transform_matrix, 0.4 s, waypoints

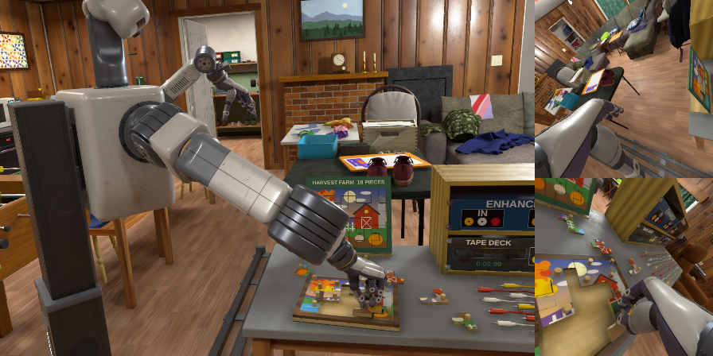R 477 -352 45, 4 -5 -100, 97 -22 5, 1, tips 15 39 125, 24 53 125, 6 57 126, -10 42 58, -22 42 52. L 551 296 446, 0 0 -100, -100 0 0, 96, tips 15 12 123, 21 -106 124, 4 -106 125, -13 -107 122, -28 -104 102. Base. Camera -242 -1014 611, 55 80 -25, 82 -57 -6
right matrix: 0.222 0.974 0.038 0.477 0.974 -0.220 -0.047 -0.352 -0.038 0.047 -0.998 0.045; gripper: 0.001; thumb: 0.015 0.039 0.125; index: 0.024 0.053 0.125; middle: 0.006 0.057 0.126; ring: -0.010 0.042 0.058; little: -0.022 0.042 0.052
left matrix: 0.000 -1.000 0.000 0.551 -1.000 0.000 -0.001 0.296 0.001 0.000 -1.000 0.446; gripper: 0.096; thumb: 0.015 0.012 0.123; index: 0.021 -0.106 0.124; middle: 0.004 -0.106 0.125; ring: -0.013 -0.107 0.122; little: -0.028 -0.104 0.102
base: 0.000 0.000 0.000

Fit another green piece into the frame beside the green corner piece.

right matrix: 0.220 0.975 0.038 0.478 0.975 -0.218 -0.049 -0.354 -0.039 0.048 -0.998 0.037; gripper: 0.000; thumb: 0.016 0.047 0.122; index: 0.023 0.049 0.124; middle: 0.006 0.051 0.123; ring: -0.010 0.041 0.058; little: -0.021 0.042 0.052
